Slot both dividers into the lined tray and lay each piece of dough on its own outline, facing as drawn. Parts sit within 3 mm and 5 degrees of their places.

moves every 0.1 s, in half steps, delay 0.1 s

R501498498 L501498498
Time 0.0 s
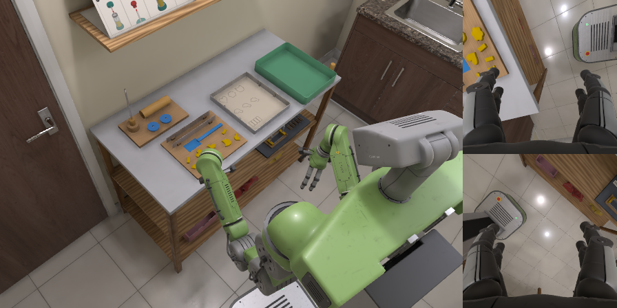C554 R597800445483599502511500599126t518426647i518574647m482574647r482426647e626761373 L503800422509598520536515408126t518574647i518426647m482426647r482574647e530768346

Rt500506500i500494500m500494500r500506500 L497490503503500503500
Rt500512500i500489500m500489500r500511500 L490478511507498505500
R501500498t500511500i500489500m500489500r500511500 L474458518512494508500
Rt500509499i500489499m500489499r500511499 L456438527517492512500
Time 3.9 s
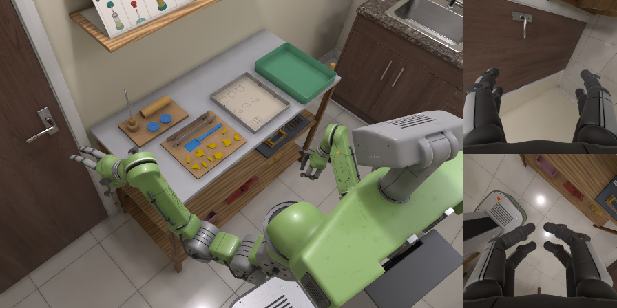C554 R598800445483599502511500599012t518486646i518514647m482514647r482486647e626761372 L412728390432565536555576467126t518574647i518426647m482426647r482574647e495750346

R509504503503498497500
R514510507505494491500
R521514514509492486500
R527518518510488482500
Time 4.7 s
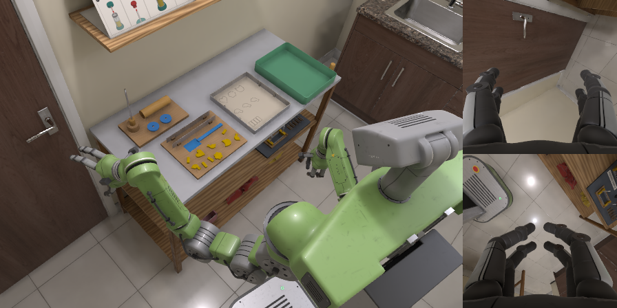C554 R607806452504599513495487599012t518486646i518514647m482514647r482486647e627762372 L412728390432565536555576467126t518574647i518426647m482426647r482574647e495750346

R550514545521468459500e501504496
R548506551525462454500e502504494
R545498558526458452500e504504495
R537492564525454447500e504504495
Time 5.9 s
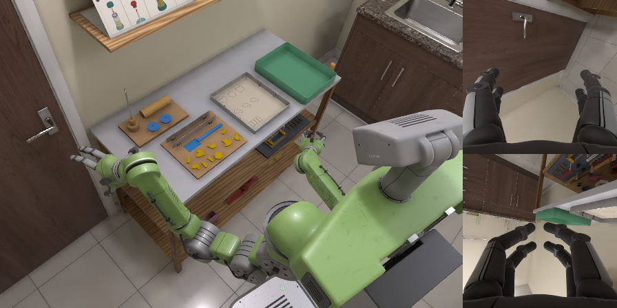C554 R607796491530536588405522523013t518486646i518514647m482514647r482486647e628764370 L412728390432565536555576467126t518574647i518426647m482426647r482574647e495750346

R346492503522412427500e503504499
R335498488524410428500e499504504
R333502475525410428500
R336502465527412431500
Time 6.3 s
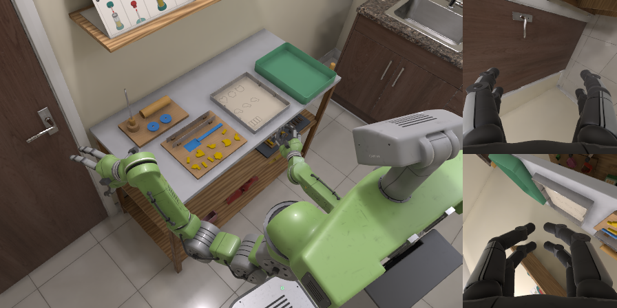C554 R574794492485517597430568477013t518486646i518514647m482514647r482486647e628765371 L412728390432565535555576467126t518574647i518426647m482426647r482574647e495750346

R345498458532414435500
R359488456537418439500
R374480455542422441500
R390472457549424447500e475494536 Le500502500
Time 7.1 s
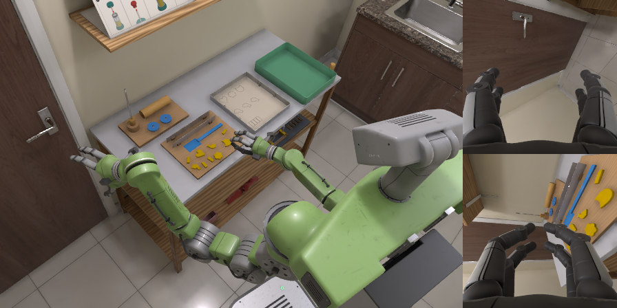C554 R521788473413518545526596513013t518486646i518514647m482514647r482486647e621763382 L412728390432565535555576467126t518574647i518426647m482426647r482574647e495750346

R471484456558436463500e477486541
R486490461557438465500e479482541 Le499502502
R499492468554440466500e479482541
R512496477553444466500e481478540 Le499502502
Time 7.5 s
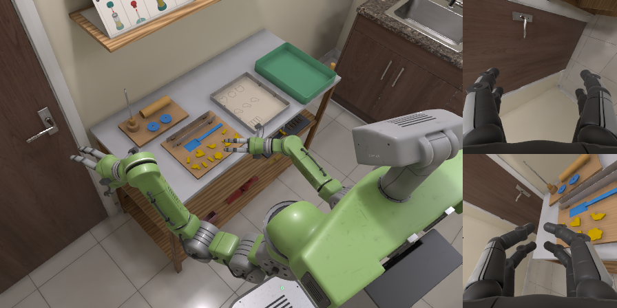C554 R515786464406530514532572562013t518486646i518514647m482514647r482486647e616761389 L412728390432564536555576467126t518574647i518426647m482426647r482574647e495750346

R524498487550448467500
R534500495547452468500
R541500504543454469500
R547500510539458469500
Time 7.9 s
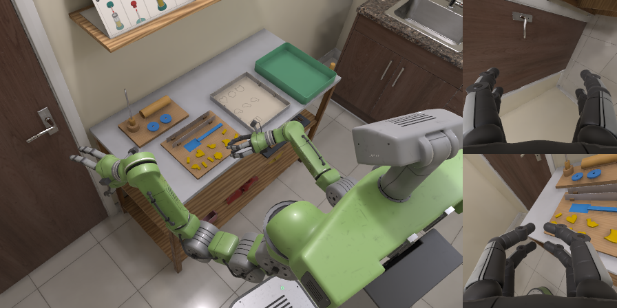C554 R520788461414550495517538591013t518486646i518514647m482514647r482486647e613757396 L412728390432565536555576467126t518574647i518426647m482426647r482574647e494750346

R550498516534464470500
R551498518532470471500
R550496520526472473500
R549498517521476476500
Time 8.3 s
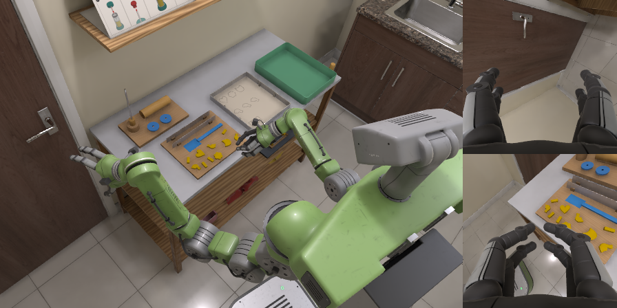C554 R531788464428569490499513599013t518486646i518514647m482514647r482486647e612753401 L412728390432565536555576467126t518574647i518426647m482426647r482574647e494750346

R543494517518480479500
R537496515515484482500
R529496513511488487500
R523496508508492490500
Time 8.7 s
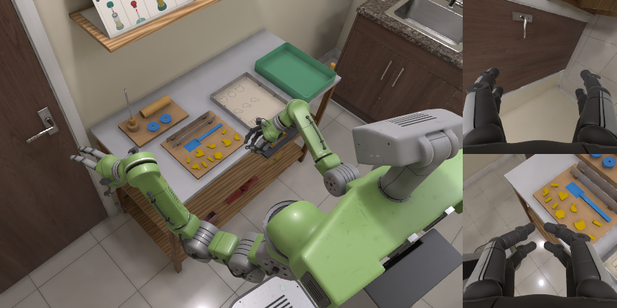C554 R539788467440580490486502599013t518486646i518514647m482514647r482486647e611750405 L412728390432565536555576467126t518574647i518426647m482426647r482574647e494750346

R514496503
hold
R503500499500500500500
hold
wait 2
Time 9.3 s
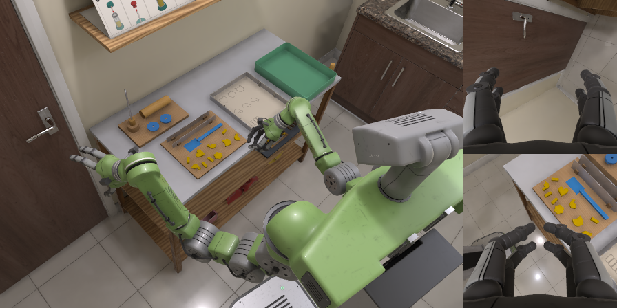C554 R541788468443582490484500599013t518486646i518514647m482514647r482486647e611749406 L412728390432565536555576467126t518574647i518426647m482426647r482574647e494750346

B504498503
B511494508
B520489515
L502500507 B529485522
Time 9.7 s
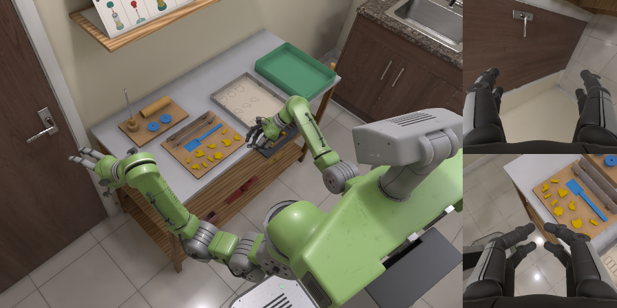C554 R539787470443582490482500598013t518486646i518514647m482514647r482486647e610749408 L411728389432564535556577468126t518574647i518426647m482426647r482574647e494750348

B537481527
B543478532
B548476535
B552474539
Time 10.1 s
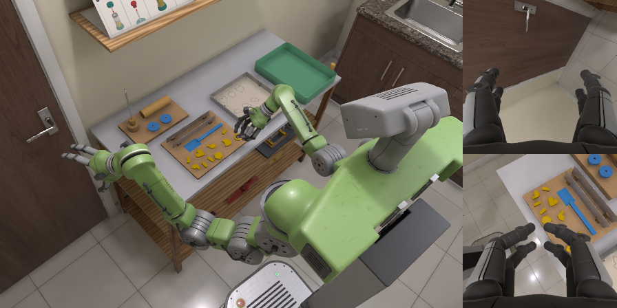C554 R526788483444582485474500597013t518486646i518514647m482514647r482486647e602749425 L405728393429565529558576472126t518574647i518426647m482426647r482574647e492750356

B554473540
B554473541
B554474540
B551475538
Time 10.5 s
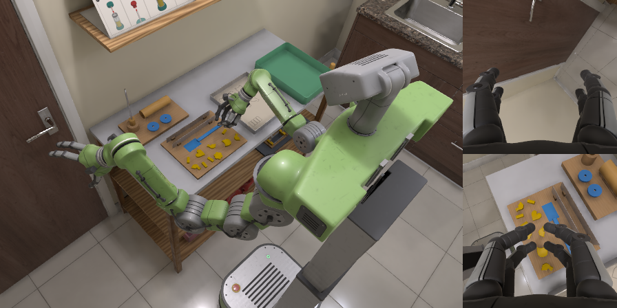C554 R506788499447582479463500593013t518486646i518514647m482514647r482486647e589749450 L396728395426564520561576479126t518574647i518426647m482426647r482574647e486750368

B547477534
B540480530
B534483526
B526486520
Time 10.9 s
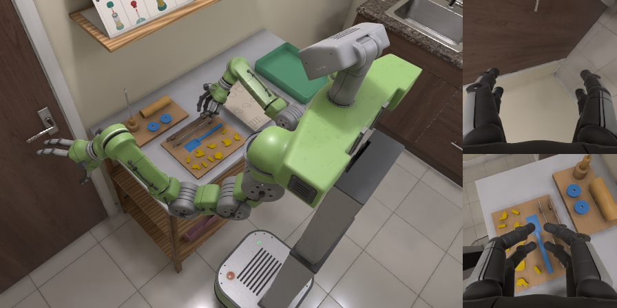C554 R487788511449582473454501589013t518486646i518514647m482514647r482486647e574749470 L388728397425565513563576485126t518574647i518426647m482426647r482574647e480750379

B518490513
B509495507
hold
hold
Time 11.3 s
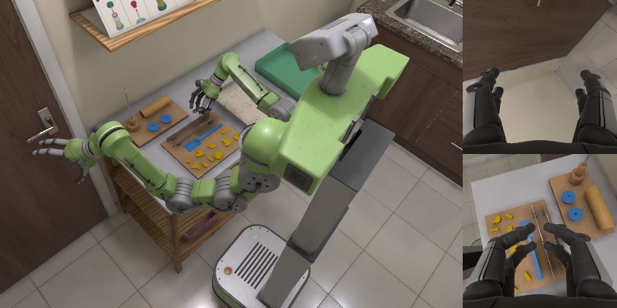C554 R480788514450582472451500587013t518486646i518514647m482514647r482486647e567749478 L385728397424565510563576487126t518574647i518426647m482426647r482574647e478750383

hold
hold
hold
hold
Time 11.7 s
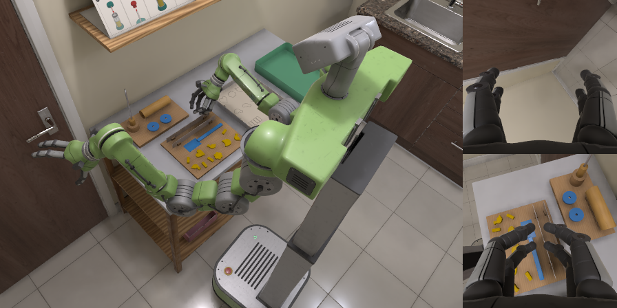C554 R481788513450582472451500587013t518486646i518514647m482514647r482486647e567749478 L386728396424564511563576487126t518574647i518426647m482426647r482574647e478750383

hold
hold
hold
hold
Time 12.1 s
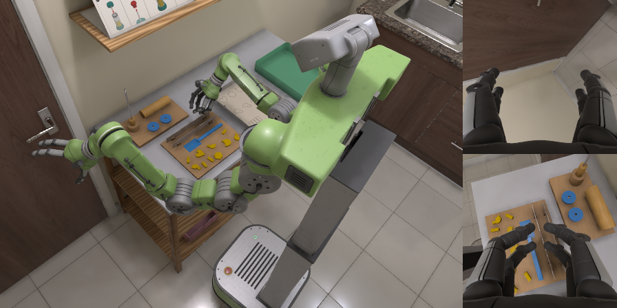C554 R480788514450582472451500587013t518486646i518514647m482514647r482486647e567749478 L385728397424565511563576487126t518574647i518426647m482426647r482574647e478750383

R503500500 L503500500
R502512501e497512503 L502512501e499512502
R502530501e497530503 L502528501e499530502
R503544500e499544502 L503544500e500544500
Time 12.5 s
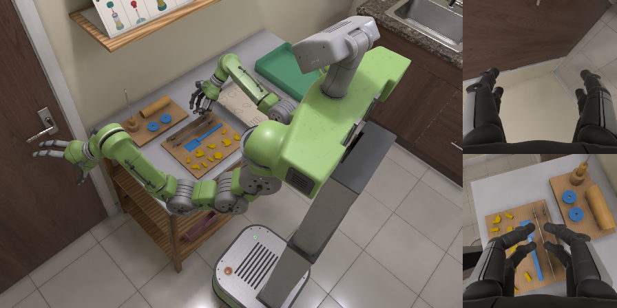C554 R481790514450582472451500587013t518486646i518514647m482514647r482486647e567750478 L385730396424565511563576487126t518574647i518426647m482426647r482574647e478751383

R501550498e499546502 L503550500e502548501
R501550498e499546502 L503550500e503550500
R503544500e499546502 L503544500e499546502
R504530501e497540503 L504530498e493536502
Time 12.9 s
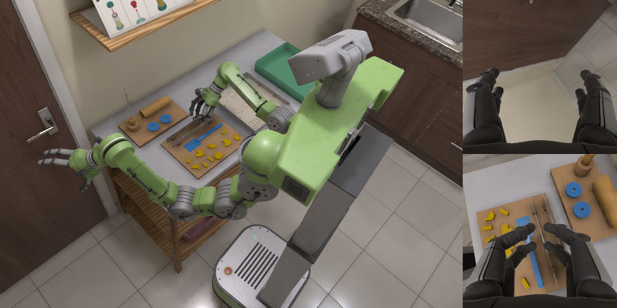C554 R480801514450582472451500587013t518486646i518514647m482514647r482486647e567759478 L385741396424564511563576487126t518574647i518426647m482426647r482574647e478761383

R503514500 L503512500
L503500500
hold
hold
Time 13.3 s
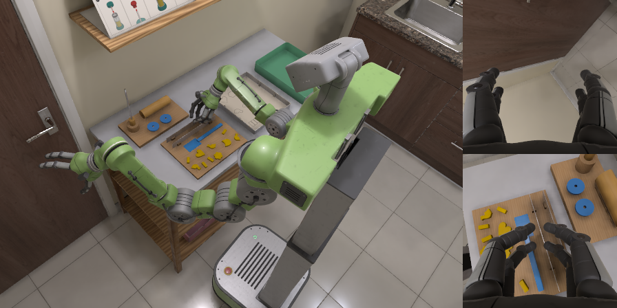C554 R480803514450582472451500587013t518486646i518514647m482514647r482486647e567764478 L385744396424565511563576487126t518574647i518426647m482426647r482574647e477765383

hold
R499502502504498495500
R495508506506494489500
R490512510510490482500
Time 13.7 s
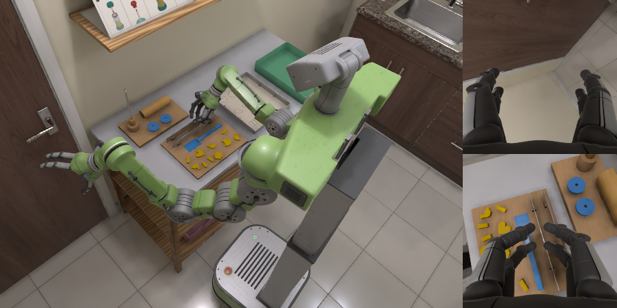C554 R480804514452583473450500587013t518486646i518514647m482514647r482486647e566764478 L386744396424564511563576487126t518574647i518426647m482426647r482574647e478766383

R486518511513488477500
R481520513519486474500
R480522512520486472500
R480522512522486474500
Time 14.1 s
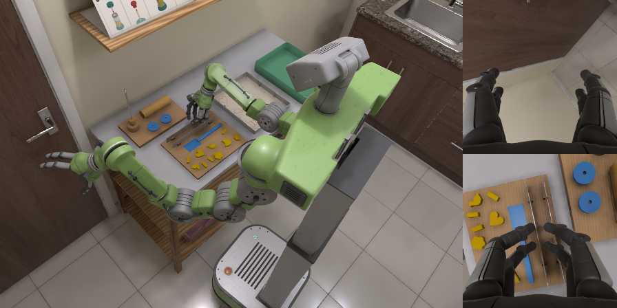C554 R477808517469592478442500582013t518486646i518514647m482514647r482486647e558760482 L385744396424565511563576487126t518574647i518426647m482426647r482574647e478766383

R481522513522486474500
R484520513523486475500
R486516511521488478500
R488514508517490483500
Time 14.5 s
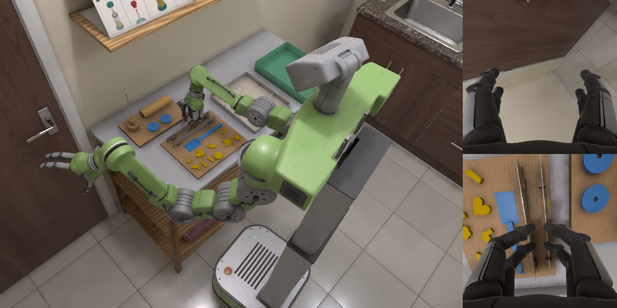C554 R473813520489599490435500576013t518486646i518514647m482514647r482486647e546755484 L385744396424565511563576487126t518574647i518426647m482426647r482574647e478766383

R489512507514490486500
R495510506512492489500
R497506503508496494500
R500502503504498498500
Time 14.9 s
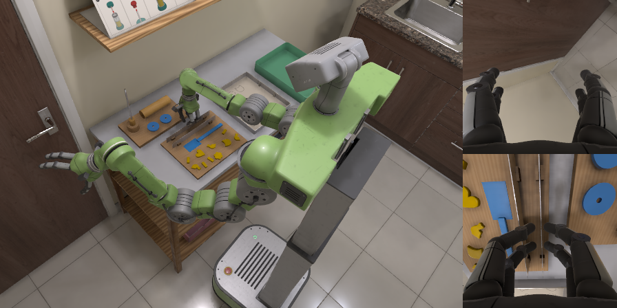C554 R471816522500600499430501571013t518486646i518514647m482514647r482486647e539752484 L385744396424565511563576487126t518574647i518426647m482426647r482574647e478766383

R503500500
hold
hold
R503512500
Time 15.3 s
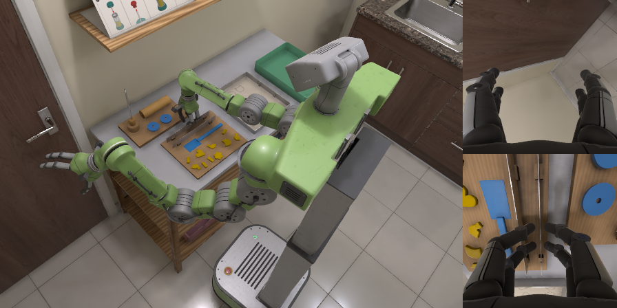C554 R471816522500600500430500571013t518486646i518514647m482514647r482486647e539752484 L385744396424565511563576487126t518574647i518426647m482426647r482574647e478766383

R502524501
R502530501
R504528501
R504526501502500501500
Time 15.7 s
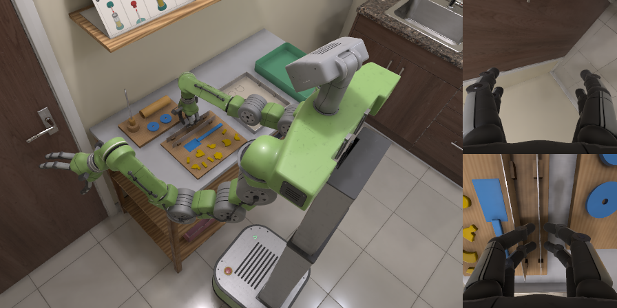C554 R471821522500600500430500571013t518486646i518514647m482514647r482486647e538753484 L385744396424565511563576487126t518574647i518426647m482426647r482574647e478766383

R503518500
R503508500
R504502498
hold
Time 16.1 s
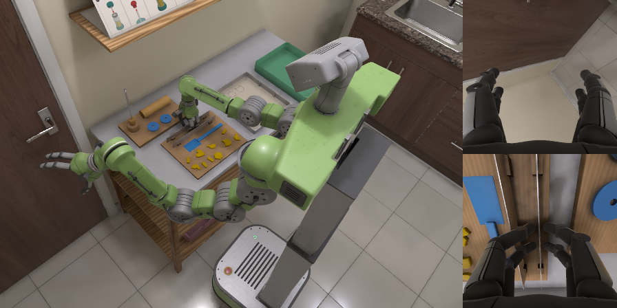C554 R471825522500600500430500571013t518486646i518514647m482514647r482486647e538755484 L385744396424565511563576487126t518574647i518426647m482426647r482574647e478766383

hold
Rt500502500i500497500m500497500r500503500
Rt500504500i500495500m500495500r500505500
Rt500504500i500495500m500495500r500505500
Rt500504500i500495500m500495500r500505500
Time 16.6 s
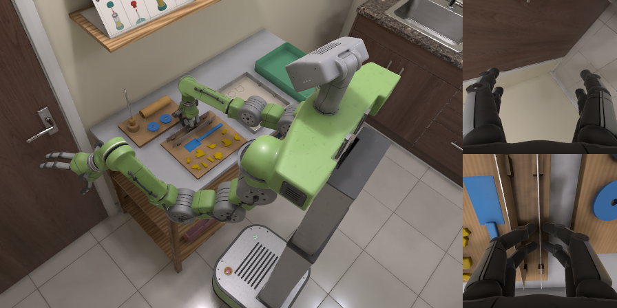C554 R471825522500600500430500571007t518488646i518511647m482511647r482489647e539755484 L385744396424565511563576487126t518574647i518426647m482426647r482574647e478766383

Rt500504500i500495500m500495500r500505500
Rt500504500i500495500m500495500r500505500
R503496500t500504501r500501500
R503482500t500504499i500493497m500493497r500507497
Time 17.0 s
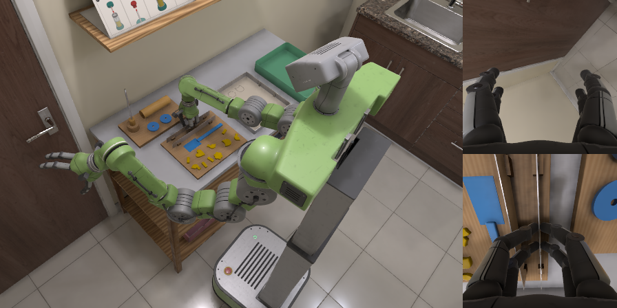C554 R471825522500600500430500571000t518492647i518507647m482507647r482492647e539755484 L385744396424565511563576487126t518574647i518426647m482426647r482574647e478766383

R504464501t500512493i500480489m500480489r500520489
R514446511t500520487i500470480m500470480r500531480
R529438524t500522486i500468478m500468478r500533478
R554452544t500521487i500469479m500469479r500532479
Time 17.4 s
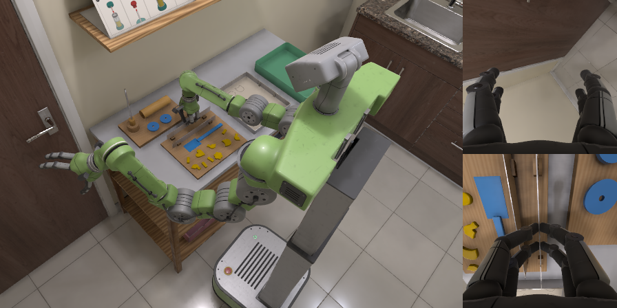C554 R472817523499600500430499571000t518494646i518505646m482505646r482494646e539753484 L385744396424565511563576487126t518574647i518426647m482426647r482574647e478766383

R571474561t500520488i500469480m500469480e533506522
R581492572e538514526
R584498574e536514529
R584500574e536510529
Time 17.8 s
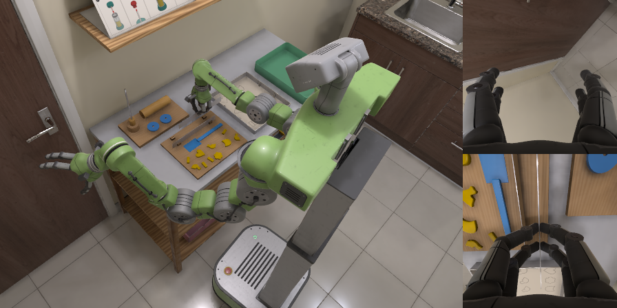C554 R486812536499600500430499571000t518494646i518505646m482505646r482494646e547754488 L385744396424565511563576487126t518574647i518426647m482426647r482574647e478766383

R584500571e534506528
R582500570e533504529
R582500570e530502530
R584500571e527500533
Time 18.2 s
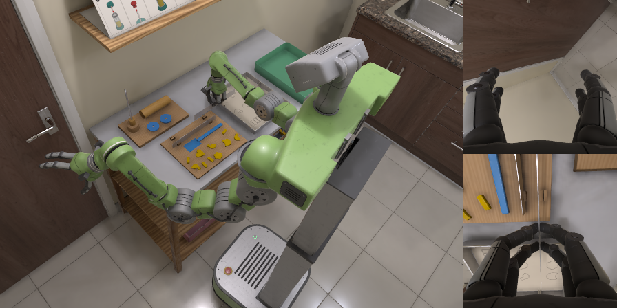C554 R503812551499600500430499571000t518494646i518505646m482505646r482494646e555756493 L385744396424565511563576487126t518574647i518426647m482426647r482574647e477766383

R584500571e526500537 Le499498502
R581502572501500498500e525500539 Le499496502
R581502572
R575506564
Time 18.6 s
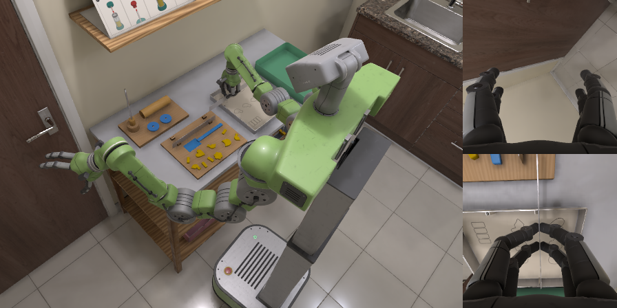C554 R520813566500600500430500571000t518494646i518505646m482505646r482494646e561756500 L385744396424565511563576487126t518574647i518426647m482426647r482574647e477766383

R567512554
R556514546
R546514538
R534514528
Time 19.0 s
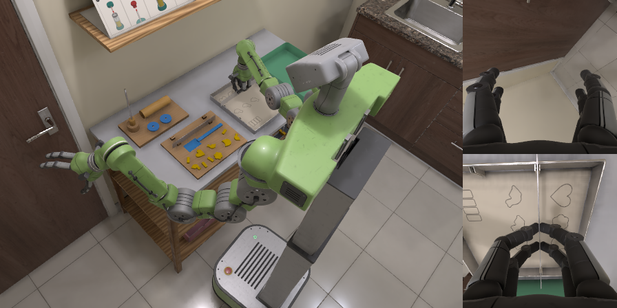C554 R533815578500600500430500571000t518494646i518505646m482505646r482494646e566756507 L386744396424564511563576487126t518574647i518426647m482426647r482574647e478766383

R523512519
R514504509
R506500502
hold
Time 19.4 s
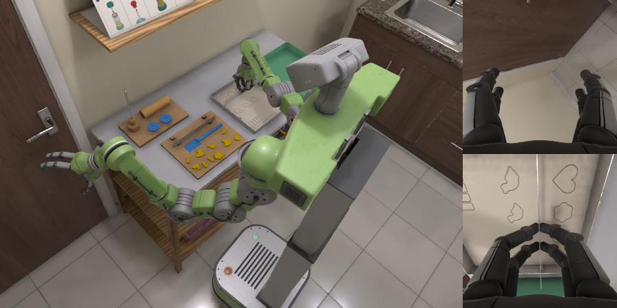C554 R538818581500600500430500571000t518494646i518505646m482505646r482494646e568755510 L386744397424564511563576487126t518574647i518426647m482426647r482574647e478766383

hold
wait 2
R500498497
hold
R500496497
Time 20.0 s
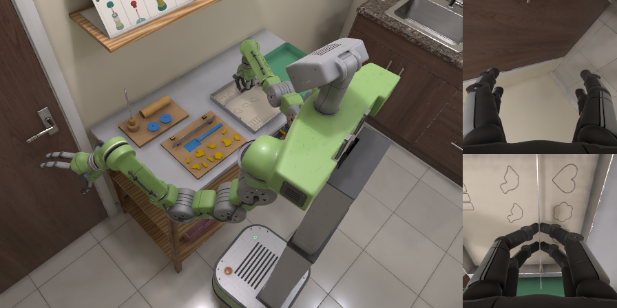C554 R537818581500600500430500571000t518494646i518505646m482505646r482494646e568755510 L386744396424564511563576487126t518574647i518426647m482426647r482574647e478766383

hold
hold
hold
R501502498
R501506496
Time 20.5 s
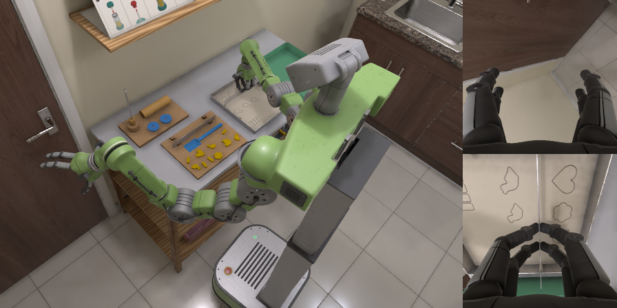C554 R537817581500600500430500571000t518494646i518505646m482505646r482494646e568755510 L386744396424564511563576487126t518574647i518426647m482426647r482574647e478766383

R501508496
R501508498500498500500
R501510498
R501510498
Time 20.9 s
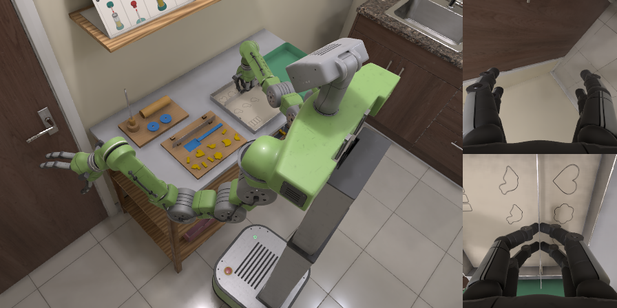C554 R537820581500600500429500570000t518494646i518505646m482505646r482494646e568756510 L386744396424564511563576487126t518574647i518426647m482426647r482574647e478766383

R503510497
R501508498
R501510498
R501510498
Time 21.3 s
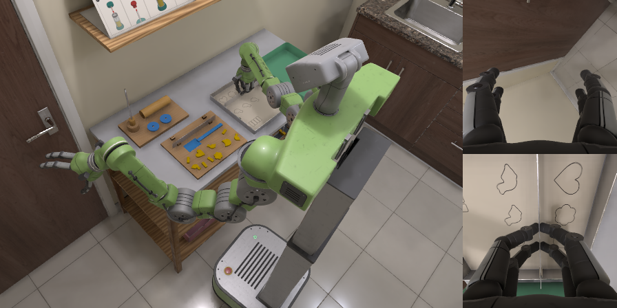C554 R537822581500600500429500570000t518494646i518505646m482505646r482494646e568757510 L386744396424564511563576487126t518574647i518426647m482426647r482574647e478766383

R503510497
R503510497
R501510498t500521487i500470480m500470481
R501510498
